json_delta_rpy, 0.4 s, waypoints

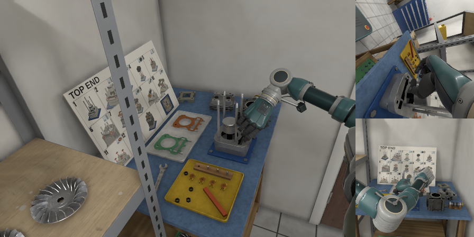R 341 -459 884, 52 14 -85, -3 99 15, 8, tips 17 31 106, 18 64 108, 6 43 74, -10 41 65, -22 39 61. Base. Camera 206 216 1443, 41 -72 -57, -90 -43 -10

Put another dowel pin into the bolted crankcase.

{"arm": {"position": {"x": -3.3, "y": 2.0, "z": 1.8}, "rotation": {"roll": 0.1, "pitch": 0.1, "yaw": -1.0}, "grip": 0.09, "thumb": {"thumb_x": 0.0, "thumb_y": -0.8, "thumb_z": 0.0}, "index": {"index_x": 0.0, "index_y": -0.1, "index_z": -0.1}, "middle": {"middle_x": 0.0, "middle_y": 0.1, "middle_z": 0.2}, "ring": {"ring_x": 0.0, "ring_y": -0.6, "ring_z": 1.0}, "little": {"little_x": 0.2, "little_y": 0.1, "little_z": 0.2}}}
